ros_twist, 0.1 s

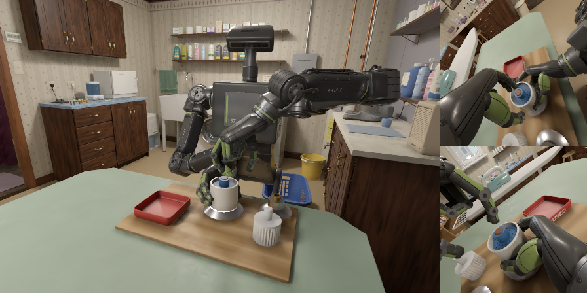R 508 75 53, 68 61 -41, 67 -74 0, 63, tips 16 8 124, 24 85 125, 7 87 125, -10 43 56, -22 42 51. L 499 101 138, -1 1 -100, -33 94 1, 52, tips 15 -14 124, 23 -80 126, 7 -81 126, -10 -40 66, -21 -39 60. Base. Camera 1017 256 355, -89 -34 -29, -36 93 2

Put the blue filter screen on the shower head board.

right_twist: {linear: {x: 0.000, y: 0.000, z: 0.000}, angular: {x: 0.00, y: 0.00, z: 0.00}}
right_gripper: {position: 0.048}
right_thumb: {thumb_x: 0.000, thumb_y: 0.000, thumb_z: 0.000}
right_index: {index_x: 0.000, index_y: 0.000, index_z: 0.000}
right_middle: {middle_x: 0.000, middle_y: 0.000, middle_z: 0.000}
right_ring: {ring_x: 0.000, ring_y: 0.000, ring_z: 0.000}
right_little: {little_x: 0.000, little_y: 0.000, little_z: 0.000}
left_twist: {linear: {x: 0.017, y: -0.070, z: 0.001}, angular: {x: 0.01, y: 0.02, z: -0.71}}
left_gripper: {position: 0.052}
left_thumb: {thumb_x: 0.000, thumb_y: 0.000, thumb_z: 0.000}
left_index: {index_x: 0.000, index_y: 0.000, index_z: 0.000}
left_middle: {middle_x: 0.000, middle_y: 0.000, middle_z: 0.000}
left_ring: {ring_x: 0.000, ring_y: 0.000, ring_z: 0.000}
left_little: {little_x: 0.000, little_y: 0.000, little_z: 0.000}
cmd_vel: {linear: {x: 0.000, y: 0.000}, angular: {z: 0.00}}
